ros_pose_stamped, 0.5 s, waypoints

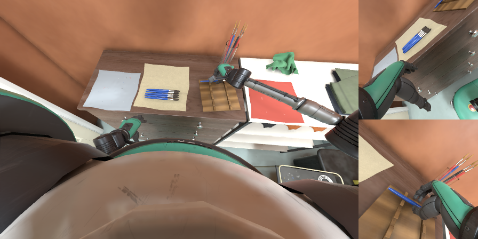R 561 -128 188, 22 5 -97, 95 20 22, 18, tips 15 31 124, 24 63 126, 6 63 125, -10 41 66, -22 39 59. L 204 218 167, 0 0 -100, -100 0 0, 96, tips 15 12 123, 21 -106 124, 4 -106 125, -13 -107 122, -28 -104 102. Base. Head 9 66. Camera 72 9 720, 38 6 -92, 15 -99 0
right_pose: {position: {x: 0.5614, y: -0.1283, z: 0.1875}, orientation: {x: 0.626, y: 0.771, z: 0.088, w: 0.070}}
right_gripper: {position: 0.0177}
right_thumb: {thumb_x: 0.0151, thumb_y: 0.0307, thumb_z: 0.1240}
right_index: {index_x: 0.0243, index_y: 0.0634, index_z: 0.1259}
right_middle: {middle_x: 0.0062, middle_y: 0.0634, middle_z: 0.1255}
right_ring: {ring_x: -0.0097, ring_y: 0.0406, ring_z: 0.0656}
right_little: {little_x: -0.0215, little_y: 0.0393, little_z: 0.0593}
left_pose: {position: {x: 0.2042, y: 0.2177, z: 0.1673}, orientation: {x: -0.707, y: 0.707, z: 0.000, w: 0.000}}
left_gripper: {position: 0.0960}
left_thumb: {thumb_x: 0.0150, thumb_y: 0.0120, thumb_z: 0.1231}
left_index: {index_x: 0.0211, index_y: -0.1056, index_z: 0.1242}
left_middle: {middle_x: 0.0040, middle_y: -0.1062, middle_z: 0.1253}
left_ring: {ring_x: -0.0126, ring_y: -0.1069, ring_z: 0.1215}
left_little: {little_x: -0.0282, little_y: -0.1044, little_z: 0.1022}
base: {forward: 0.0000, left: 0.0000, turn_left: 0.000}
head: {pan: 0.150, tilt: 1.148}

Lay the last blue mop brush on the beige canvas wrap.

right_pose: {position: {x: 0.5608, y: -0.1287, z: 0.1783}, orientation: {x: 0.626, y: 0.771, z: 0.088, w: 0.070}}
right_thumb: {thumb_x: 0.0153, thumb_y: 0.0308, thumb_z: 0.1240}
right_index: {index_x: 0.0243, index_y: 0.0627, index_z: 0.1259}
right_ring: {ring_x: -0.0097, ring_y: 0.0406, ring_z: 0.0654}
right_little: {little_x: -0.0213, little_y: 0.0393, little_z: 0.0594}
left_pose: {position: {x: 0.2041, y: 0.2178, z: 0.1673}, orientation: {x: -0.707, y: 0.707, z: 0.000, w: 0.000}}
head: {pan: 0.147, tilt: 1.147}
